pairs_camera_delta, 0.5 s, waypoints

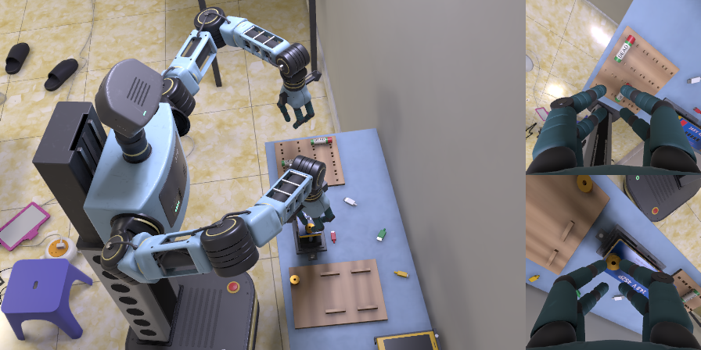R 132 116 1527, 14 55 82, -69 -54 48, 15, tips 18 -16 131, 19 15 131, -19 15 131, -19 -15 131. L 96 -162 1693, 9 60 79, 61 59 -52, 17, tips 19 17 131, 19 -17 131, -19 -17 130, -19 17 131. Base. Camera 1411, -9 -60 -80

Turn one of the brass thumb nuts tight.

R: position x=-21 y=-1 z=+3 rotation rx=-6.1 ry=-45.9 rz=-61.1 grip=+1 thumb thumb_x=+0 thumb_y=+0 thumb_z=+0 index index_x=+0 index_y=+0 index_z=+0 middle middle_x=+0 middle_y=+1 middle_z=+0 | L: position x=+0 y=+0 z=+0 grip=-1 thumb thumb_x=+0 thumb_y=+0 thumb_z=+0 index index_x=+0 index_y=-1 index_z=+0 middle middle_x=+0 middle_y=+0 middle_z=+0 ring ring_x=+0 ring_y=-1 ring_z=+0 | base forward=+0 left=+0 turn_left=+0.0
